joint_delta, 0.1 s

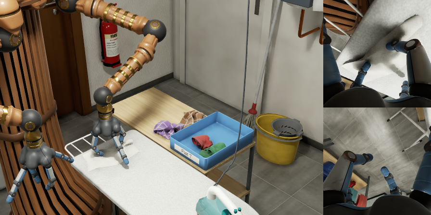R joints 102 94 -121 134 69 -65 53, 348 -507 997, 0 0 -100, 95 -31 0, 39, tips 0 -29 179, 146 0 157, 0 30 179, -146 0 157. L joints 7 78 -119 110 67 -69 -11, 425 -112 897, 1 1 -100, 53 85 1, 68, tips 0 45 178, 145 0 159, 0 -42 177, -145 0 159. Torso joints 483. Base. Camera 1269 -1575 2124, -32 80 -52, 93 36 -2

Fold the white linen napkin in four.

Ri500500500m500500500r500500500 L500499499499500501500509t500503500i501500499m500493502r499500499 B500500500
